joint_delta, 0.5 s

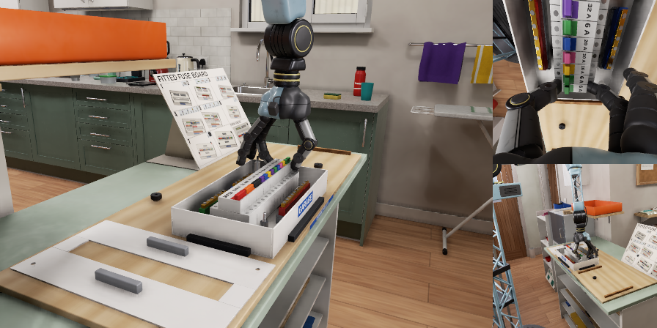R joints 27 75 -16 111 -69 -16 66, 433 -344 89, 0 -1 -100, 88 -47 1, 38, tips 0 -33 175, 30 94 176, 0 29 177, -30 94 177. Torso joints 960. Camera 584 564 352, -7 -96 -29, -100 7 2

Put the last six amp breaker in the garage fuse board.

R510459511527468517519504t500497500i500501500m500502500r500500500
